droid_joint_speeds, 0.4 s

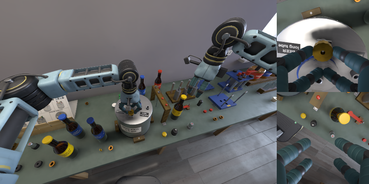R joints 107 58 -86 105 -77 105 -91, 447 -254 1071, 0 0 -100, 76 -65 0, 35, tips 18 -26 131, 19 26 131, -19 26 131, -19 -26 131. L joints 92 25 -88 102 -88 92 166, 427 35 954, 0 0 -100, 2 100 0, 24, tips 19 20 130, 19 -20 131, -19 -6 127, -19 7 127. Torso joints 667. Base. Head 0 45. Camera 135 -1 1370, 70 0 -71, 0 -100 0

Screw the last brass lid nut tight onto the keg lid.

[0.00, 0.00, 0.00, 0.00, 0.00, 0.00, 0.00, 0.69, 0.000, 0.000, 0.000, 0.000, 0.000, 0.000, 0.000, 0.000, 0.000, 0.000, 0.000, 0.000, -0.01, -0.05, 0.01, -0.02, -0.01, 0.01, -0.83, 0.92, 0.000, -0.003, 0.001, 0.000, 0.003, 0.001, 0.000, 0.000, 0.000, 0.000, 0.000, 0.000, 0.000, 0.000, 0.000, 0.000, 0.00, 0.00]
